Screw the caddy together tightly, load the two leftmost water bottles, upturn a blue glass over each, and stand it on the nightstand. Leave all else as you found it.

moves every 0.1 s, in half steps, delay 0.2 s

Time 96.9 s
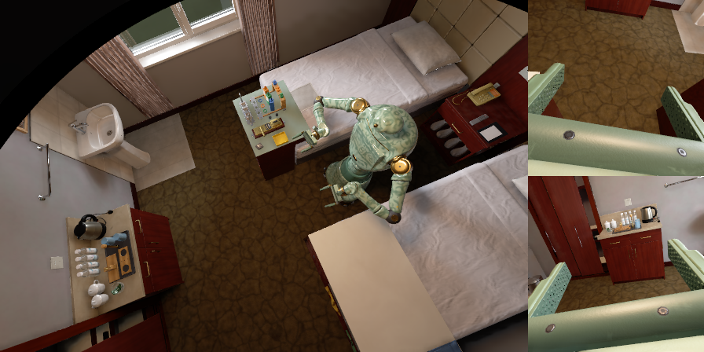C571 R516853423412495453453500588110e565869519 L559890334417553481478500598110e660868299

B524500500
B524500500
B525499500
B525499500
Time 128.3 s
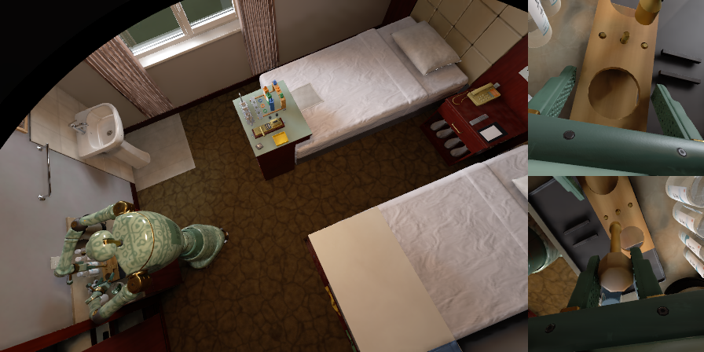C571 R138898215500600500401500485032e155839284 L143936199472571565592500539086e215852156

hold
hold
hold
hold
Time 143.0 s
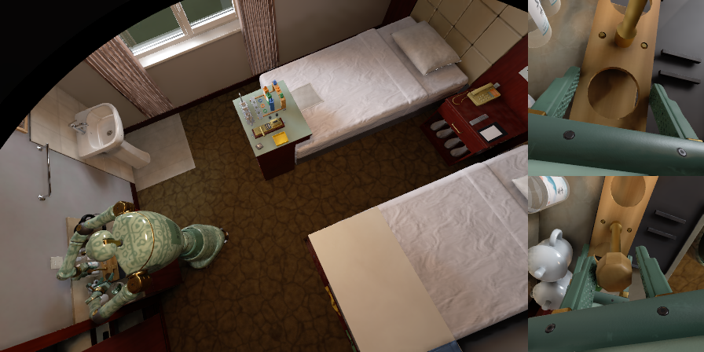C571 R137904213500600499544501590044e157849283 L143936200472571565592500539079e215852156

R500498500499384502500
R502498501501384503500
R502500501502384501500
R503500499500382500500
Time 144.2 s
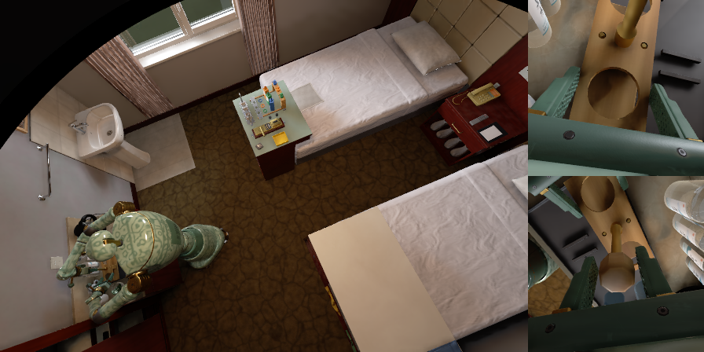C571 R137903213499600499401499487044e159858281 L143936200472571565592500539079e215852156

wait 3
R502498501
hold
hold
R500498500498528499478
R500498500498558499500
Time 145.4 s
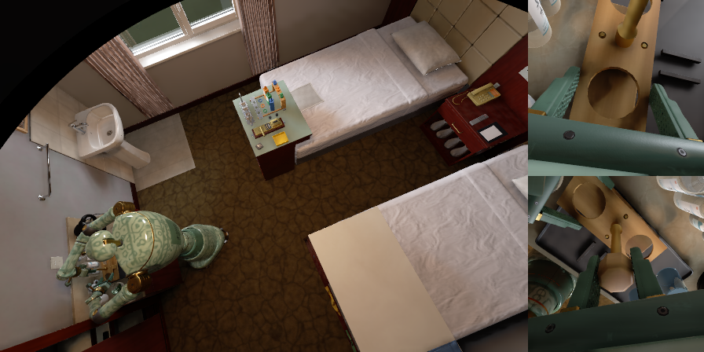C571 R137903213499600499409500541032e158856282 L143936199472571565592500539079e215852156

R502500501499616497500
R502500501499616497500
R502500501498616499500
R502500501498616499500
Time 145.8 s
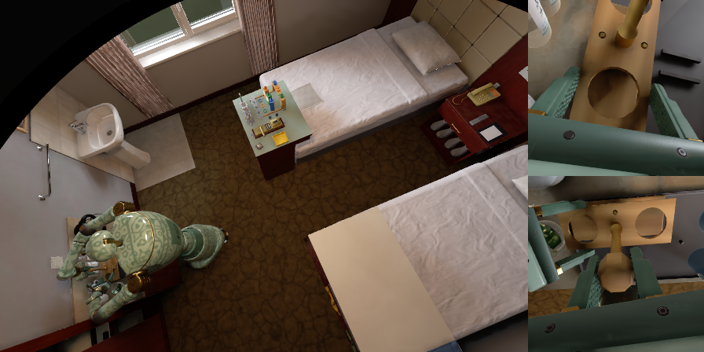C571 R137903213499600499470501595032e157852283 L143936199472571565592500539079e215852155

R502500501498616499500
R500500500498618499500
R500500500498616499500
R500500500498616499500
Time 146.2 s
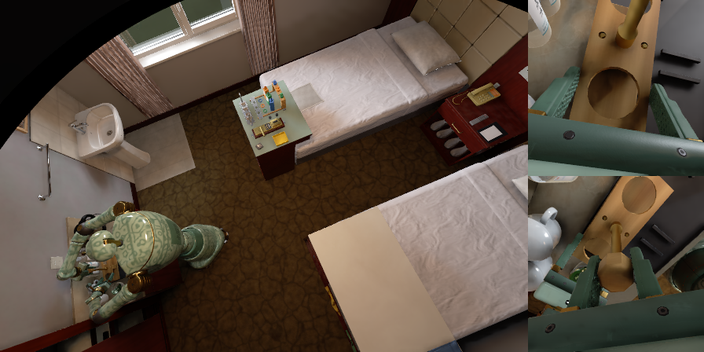C571 R137903213499600499551501586032e156848283 L143936200472571565592500539079e215852156

R502500501497616501500e496474503
R502500501497616501500
R500500500497618501500
R500500500498618499500
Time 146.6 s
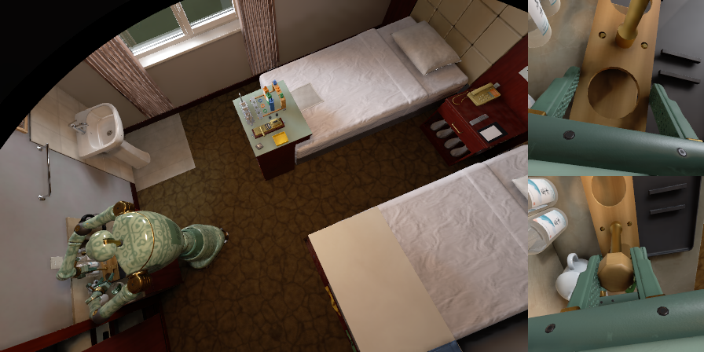C571 R137903213499600499598501521032e156843283 L143936200472571565592500539079e215852156

R500500500498616499500
R502500501498616499500
R502500501498616499500
R502500501498616499500e503470499
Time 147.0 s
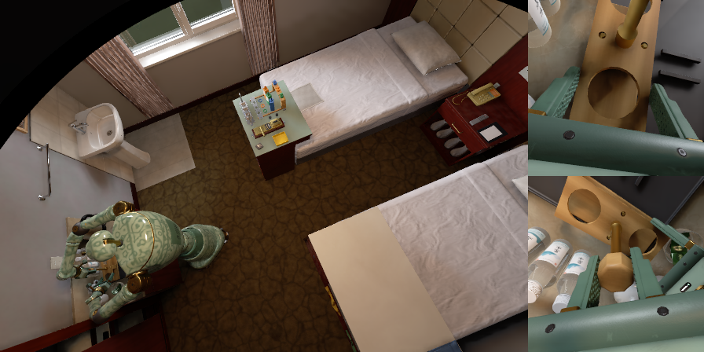C571 R137904213499600499581500441032e156839282 L143936200472571565592500539079e215852156

R499500502498618499500
R500500500498616499500
R502500501498618499500
R501500503498616499500
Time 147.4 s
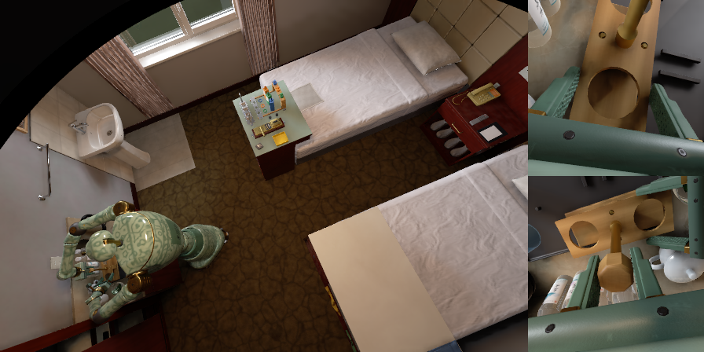C571 R137904213499600499510499401032e157833281 L143936199472571565592500539079e215852156

R499500502498616499500
R500500500498614499500e509472491
R502500501497602501500
R502500501499584502500
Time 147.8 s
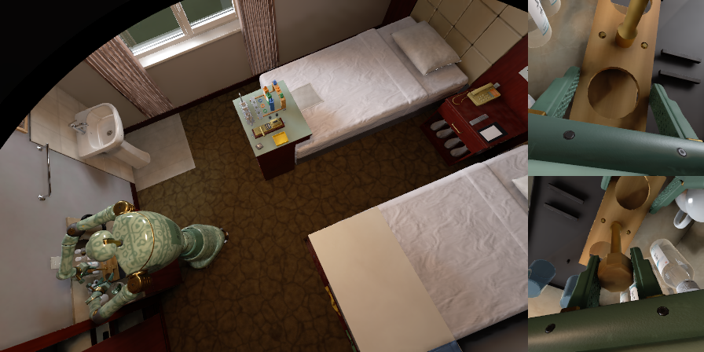C571 R137904213500600499434499425032e158828279 L143936200472571565592500539079e215852156

R499500502500548500500
hold
hold
R502500501499500502500
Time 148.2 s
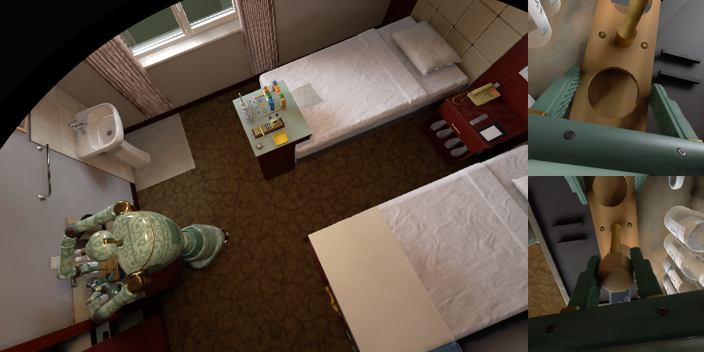C571 R137904213500600499410499457032e159826278 L143936199472571565592500539079e215852155

hold
hold
R500500500500472500511
R500500500500442500500
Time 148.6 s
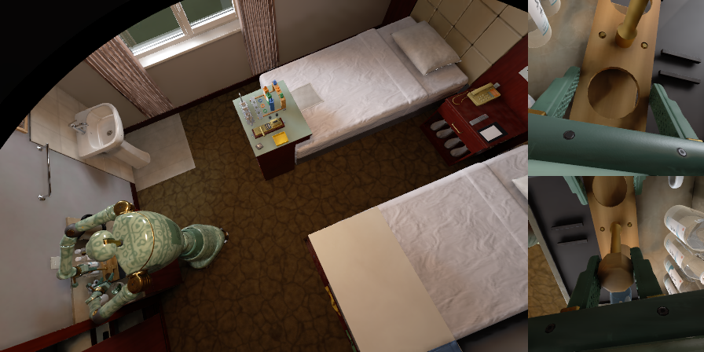C571 R137904213500600499410499457032e159825278 L143936200472571565592500539079e215852155

R502500501499414502500
R502498501501394503500
R502498501501386503500e494518508
R500498500502384501500
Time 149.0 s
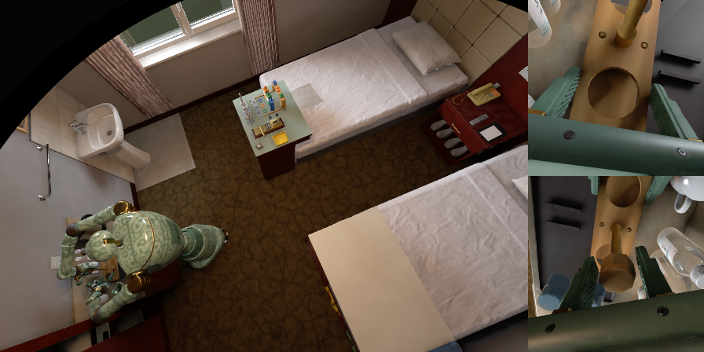C571 R137904213499600499447498415043e158830280 L143936200472571565592500539079e215852155

R500498500500382500500
R502500501500382500500
R499500502502382501500
R502500501502386501500
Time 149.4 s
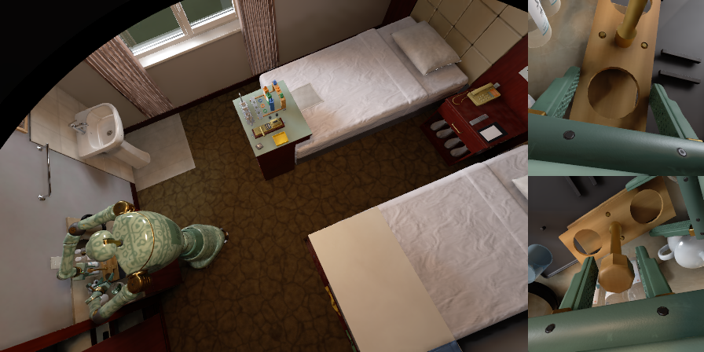C571 R137904213500600498528498404043e156835282 L143936200472571565592500539079e215852156

R502500501502384501500
R502500501499384502500
R500498500499382502500e498518504
R500498500502382501500
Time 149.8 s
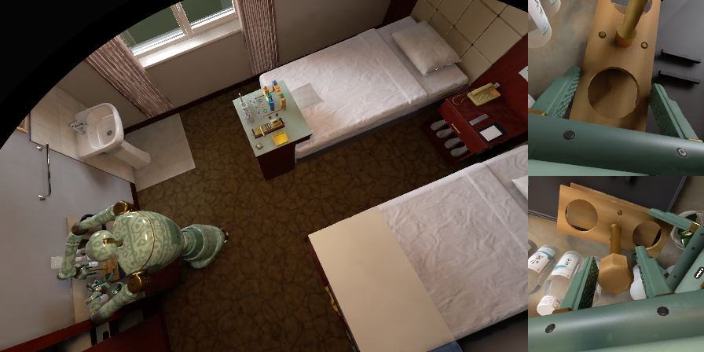C571 R137904213499600499590500456043e156840283 L143936200472571565592500539079e215852156

R503498499502382501500
R502502501502386501500
R499500502499384502500
R502500501499382502500
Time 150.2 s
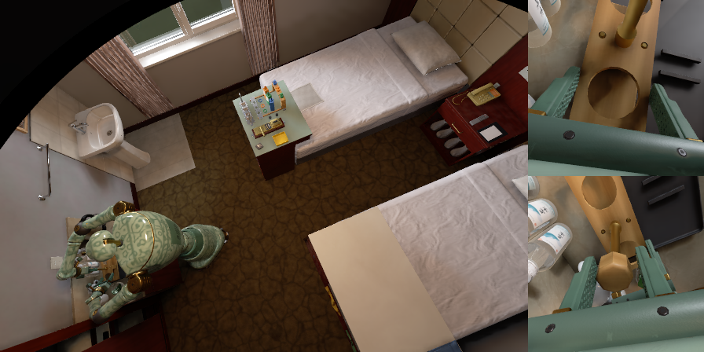C571 R137904213500600499593501537043e156845283 L143936199472571565592500539079e215852156

R502498501499382502500
R503498499501382503500
R502500501502384501500
R502500501502382501500e504514497
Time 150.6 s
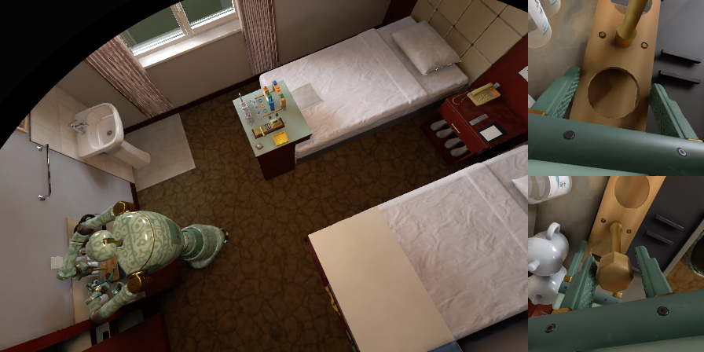C571 R137904213499600498535502594043e156849283 L143936200472571565592500539079e215852156

R500500500500384500500
R500498500499384502500
R502498501499384502500
R502498501501384503500
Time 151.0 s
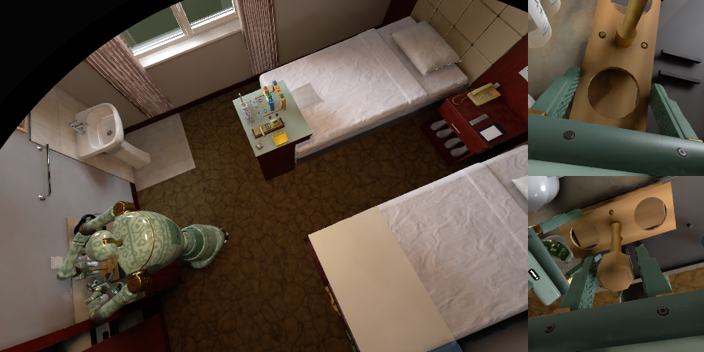C571 R137904213500600499453501588043e157853283 L143936200472571565592500539079e215852156

R502500501501382503500
R501500498500386500500
R503500499500398500500
R502498501500418500500
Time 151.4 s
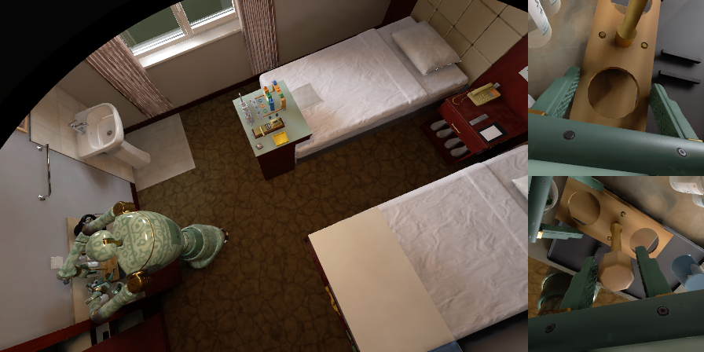C571 R137904213499600499403500525043e158857282 L143936200472571565592500539079e215852156

R501498503500452500500
R500500500
R500500500
hold
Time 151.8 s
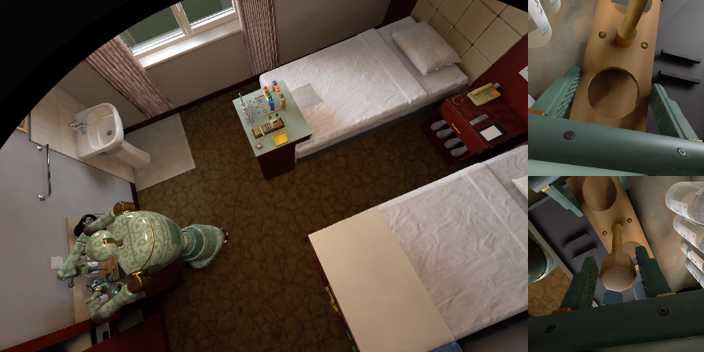C571 R137904213500600498401500486043e159859282 L143936200472571565592500539079e215852156

R502498501499506502478
R502498501499528502500
R502500501500554500500
R500500500501584498500
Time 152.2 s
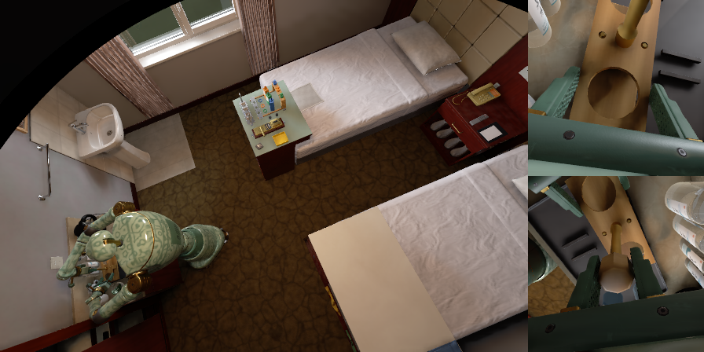C571 R137904213499600498400499494033e159858282 L143936200472571565592500539079e215852156

R500500500501606498500
R502498501500614500500
R504498502500616500500
R502498501501618498500e496476505
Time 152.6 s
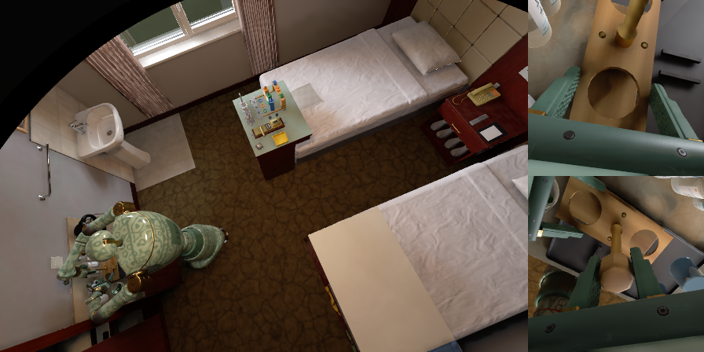C571 R137904213499600498419500559032e158856282 L143936200472571565592500539079e215852156

R502500501499616497500
R502500501499616497500
R502498501498616499500
R502500501498616499500
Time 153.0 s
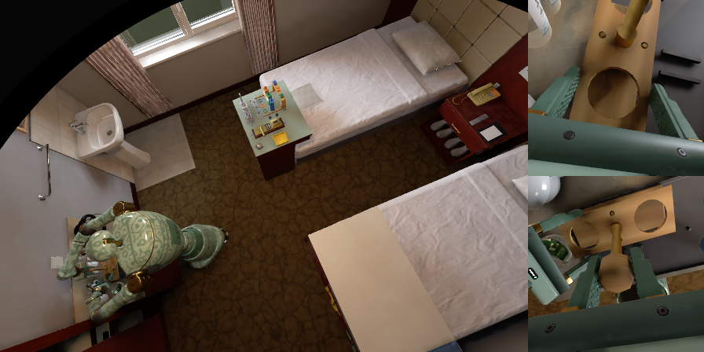C571 R137904213499600499490501600032e157851283 L143936200472571565592500539079e215852156

R502500501498616499500
R502500501498616499500
R502500501498616499500e496474503
R500500500498618499500
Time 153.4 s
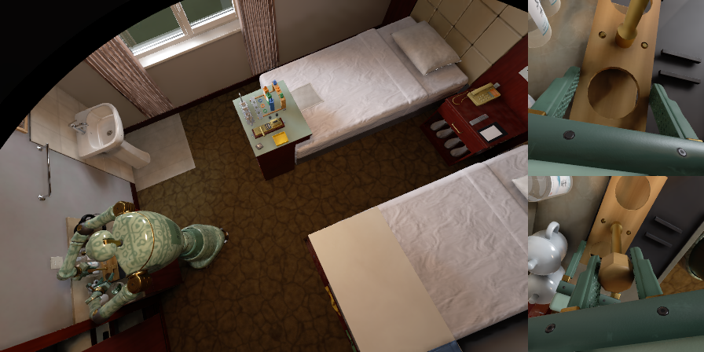C571 R137904213499600499567502574032e156847283 L143936200472571565592500539079e215852156

R500500500498618499500
R500500500498616499500
R502500501498616499500
R502500501498616499500
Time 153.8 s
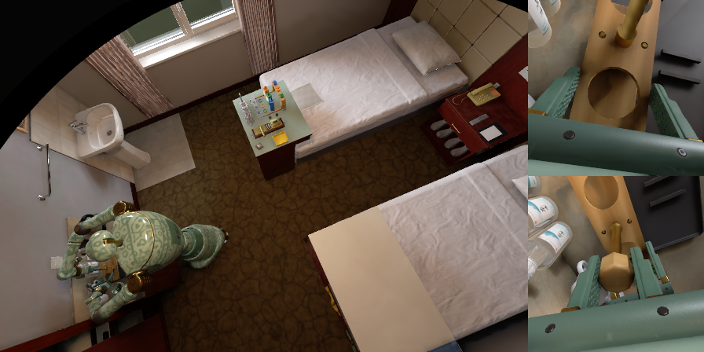C571 R137904213499600499600501499032e156842283 L143936200472571565592500539079e215852156

R502500501498618499500
R502500501498618499500
R502500501498618499500e503470495
R500500500498616499500
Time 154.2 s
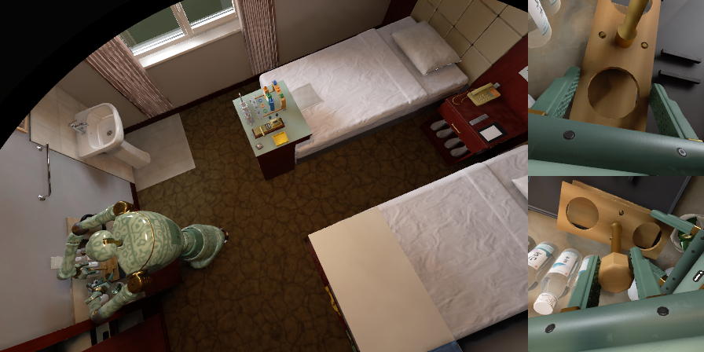C571 R137904213499600499566500425032e156838282 L143936199472571565592500539079e215852156

R500500500498616499500
R502500501498616499500
R502500501497618501500
R500500500497616501500
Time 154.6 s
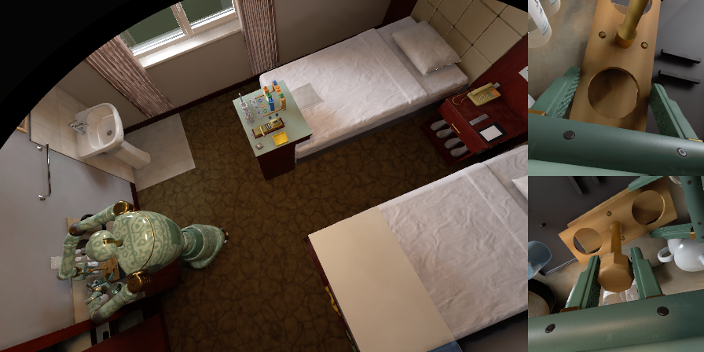C571 R137904213500600500489499401032e157833280 L143936200472571565592500539079e215852156

R500500500497614501500e507474495
R500500500497602501500
R500500500497584501500
R500500500499548502500
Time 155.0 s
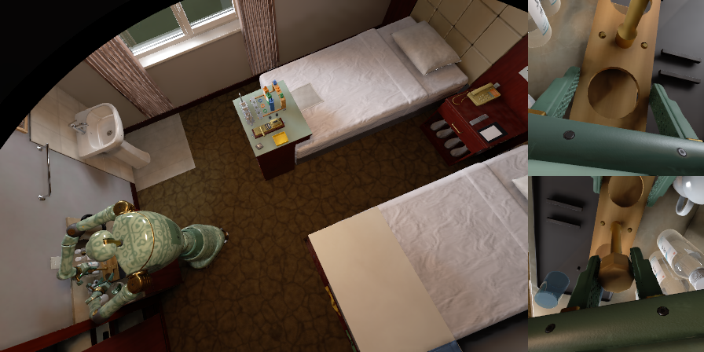C571 R137904213500600499421499438032e158828279 L143936199472571564592500539079e215852156

hold
R499500502499502502500
hold
R500500500499496502511
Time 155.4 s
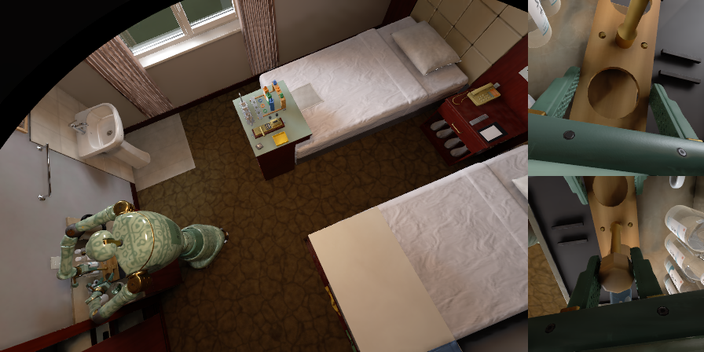C571 R137904213500600499410499457032e159827278 L143936200472571564592500539079e215852156

R500500500499472502500
R500498500499444502500
R502498501500414500500e496510509
R502498501500396500500
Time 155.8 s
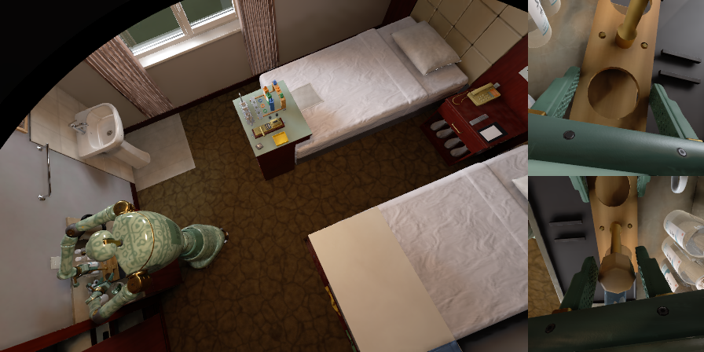C571 R137904213499600499420499440043e158828279 L143936200472571565592500539079e215852156

R500498500501388503500
R500500500501384503500
R502500501502384501500
R502500501502382501500
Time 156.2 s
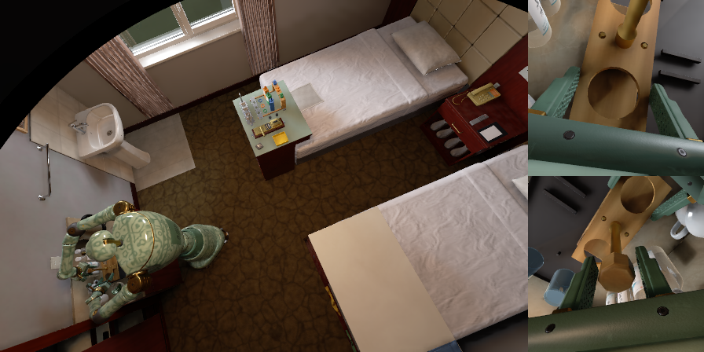C571 R137904213499600499485498401043e157832281 L143936200472571565592500539079e215852156

R500498500500384500500
R502498501500382500500
R502500501502386501500
R502500501502384501500e500518500
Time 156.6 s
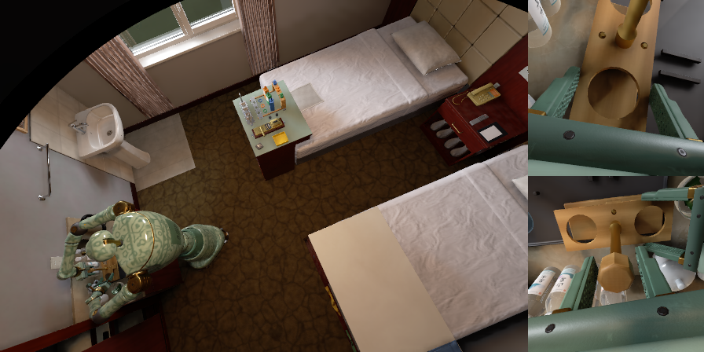C571 R137904213500600498564499423043e156838282 L143936200472571565592500539079e215852156

R500500500502382501500
R500498500499382502500
R502500501499384502500
R502500501501384503500
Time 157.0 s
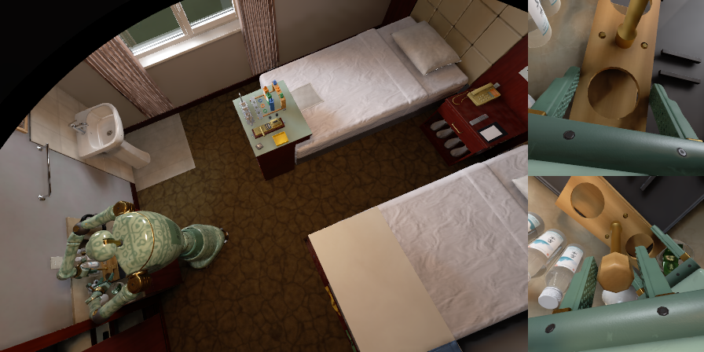C571 R137904213499600499600500496043e156843283 L143936200472571565592500539079e215852156

R502500501502384501500
R503498499502384501500
R500500500500382500500
R500498500499384502500
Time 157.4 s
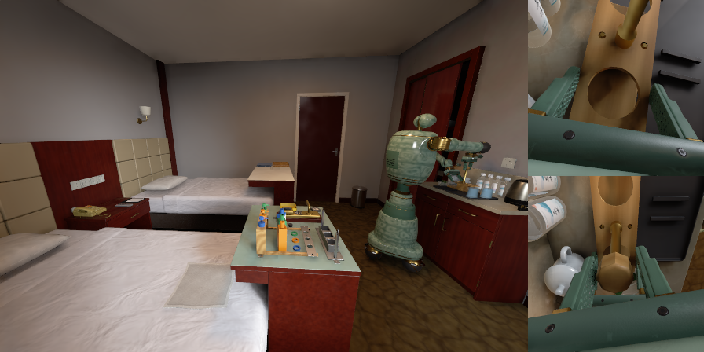C513 R982588659501600501406501466043e934531604 L982620674497571430400500505079e937536745

R498498500498384498500e498514500
R498500500498384498500
R498500500500382500500
R500500500500384500500
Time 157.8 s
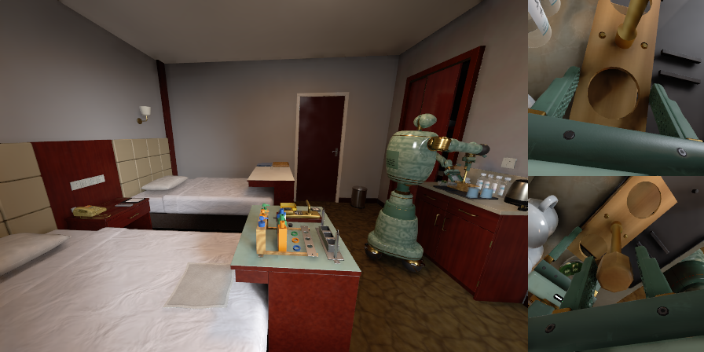C513 R982587659501600501462501407043e934535604 L982620674497571430400500505079e937536745

R500500500498384498500
R498498500498384498500
R498498500498382500500
R498498500500386500500
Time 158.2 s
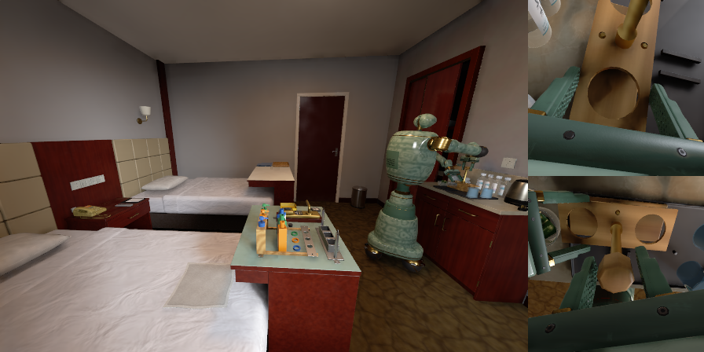C513 R982588659501600501544500410043e933539605 L982620674497571430400500505079e937536745

R498500500500400500500
R500500500500420498500
R498500500500452498500
R498498500500482500500
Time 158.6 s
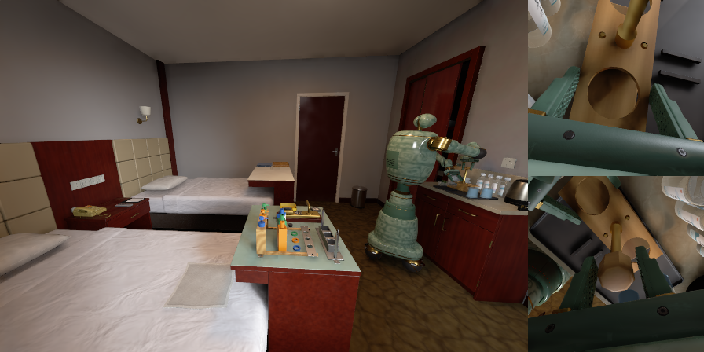C513 R982588659501600501592499461043e933542606 L982620674497571430400500505079e937536745

hold
hold
R500500500500528500478
R500500500500558500500
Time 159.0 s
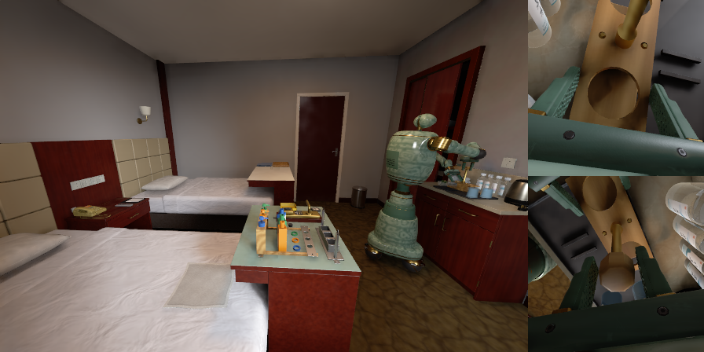C513 R982587659501600501595499469043e932542606 L982620674497571430400500505079e937536745

R500498500500586500500
R498498500500604500500
R498500500500614500500
R498500500502618500500e504476492
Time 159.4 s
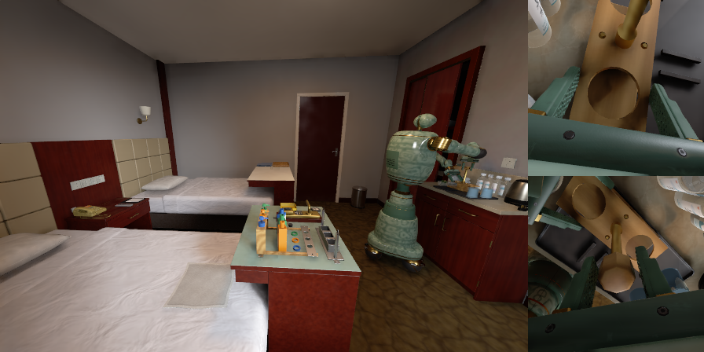C513 R982588659501600501564500423033e933540606 L982620674497571430400500505079e937536745

R498500500502618500500
R498498500502616500500
R498498500502616500500
R498500500502616500500
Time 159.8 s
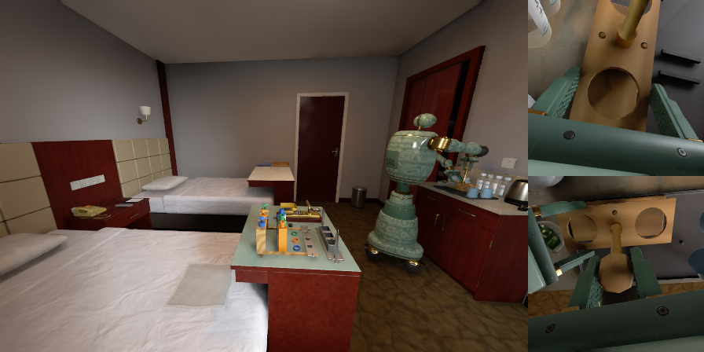C513 R982588659502600500486501401032e934536605 L982620674497571430400500505079e937536744

R500500500502616500500
R500500500504616500500
R500500500504618500500
R500500500500490500500
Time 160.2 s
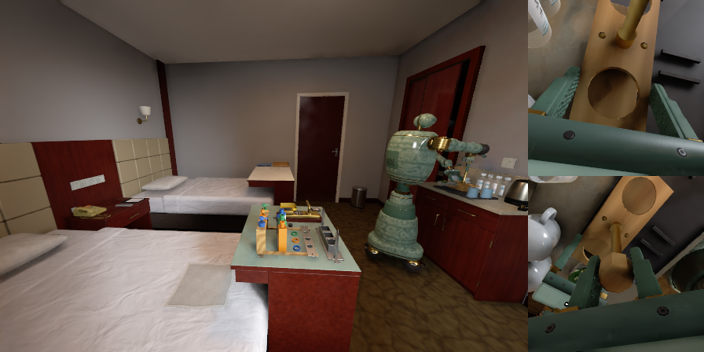C513 R982588659501600500417501444033e934532605 L982620674497571430400500505079e937536744

hold
R498500502498464500500
hold
hold
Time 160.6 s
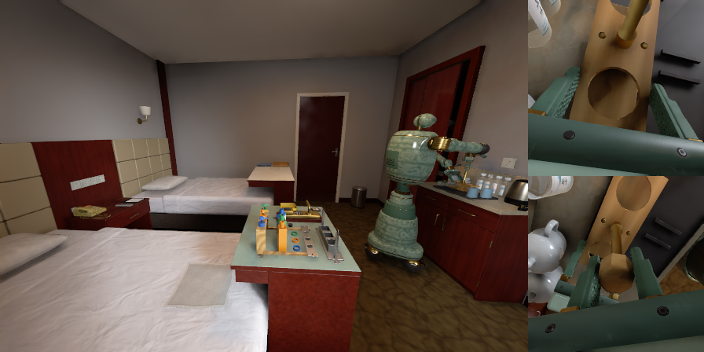C513 R982588659501600500419501441033e934533605 L982620674497571430400500504079e937536745

R498500500500508500500
R498500500500520500500
R500500500500528500500
R500500502500530500500
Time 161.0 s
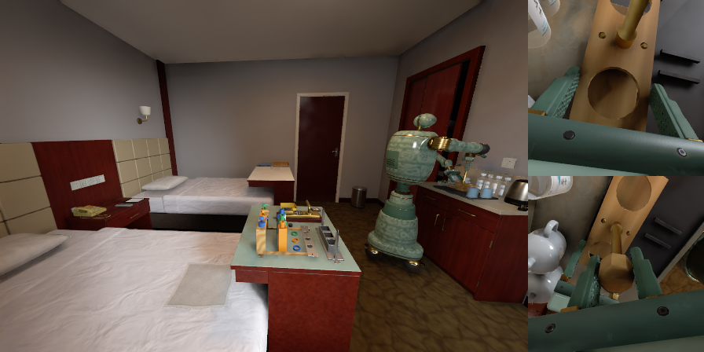C513 R982588659501600500416501445032e934532604 L982620674496571430400500506079e937536744

R500500500500528500500
R500500500500524500500
R500500502500522500500
R500500502500520500500
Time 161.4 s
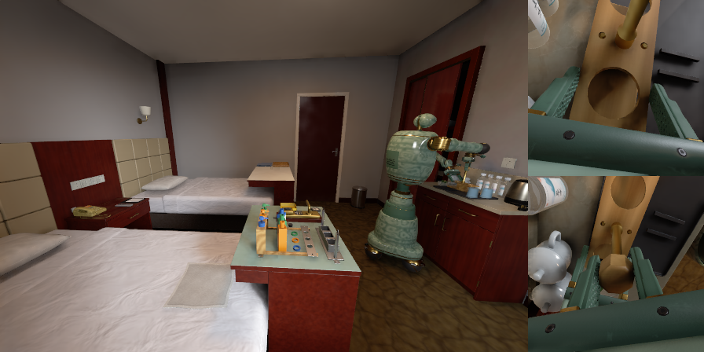C513 R982588658501600500409501460033e934532604 L982620674496571430400500506079e937536744

hold
hold
hold
R500500500500500500500
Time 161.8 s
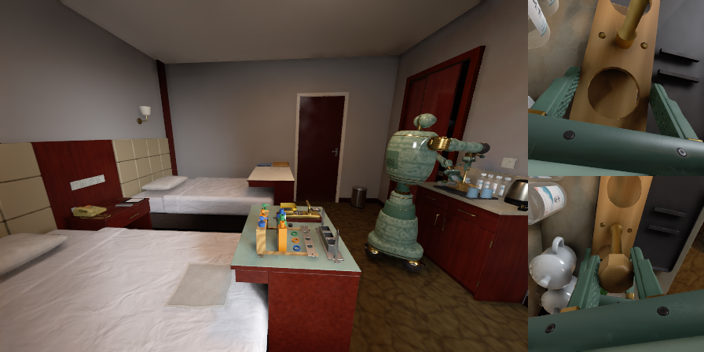C513 R982588659501600500406501467033e934531605 L982620674496571430400500506079e937536744

hold
hold
hold
R500500500500500500500
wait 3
R498498500500500500513 L500498500500500500513
hold
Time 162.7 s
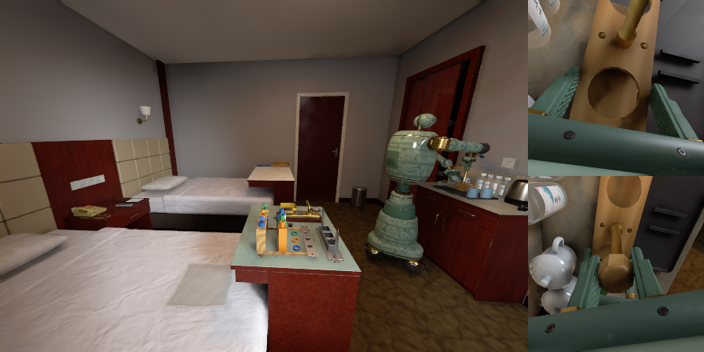C513 R982588658501600500406501466033e934531605 L982620674496571430400500505079e937536744

hold
hold
R500494500500502500500 L498494504
R500470502500506500500 L500474518e496484528
R498446502500504498500 L502452532500498500500e494470544
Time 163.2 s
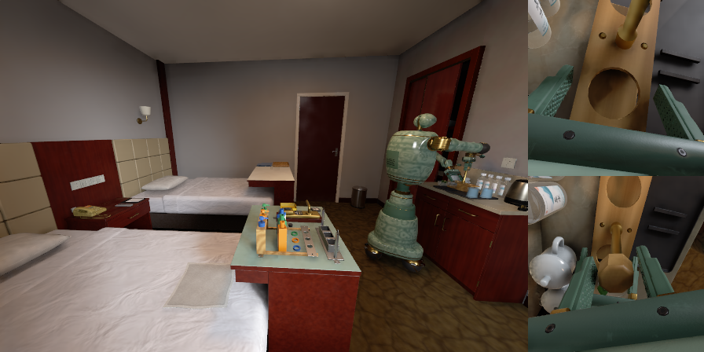C513 R982588658501600500406501466046e934531605 L982619674496571430400500505092e937536745

R494438498498496494500 L504434540496494498500e490456556
R490450492496488492500 L506430536490488498500
R486472486494480486500 L514440522484480498500
R484494482492472480500 L518452504480472496500
